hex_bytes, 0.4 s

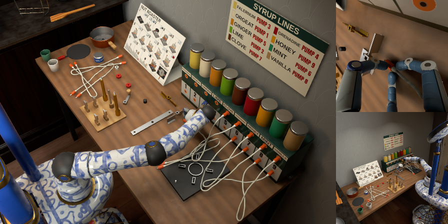R 93 1309 1061, -29 82 49, 41 57 -71, 20, tips 0 -18 132, 15 9 132, -15 9 133. Base. Camera 1324, 0 76 65, 100 0 0

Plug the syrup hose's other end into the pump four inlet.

80684A84280079A76CDC8800800800800800800800800800800800800
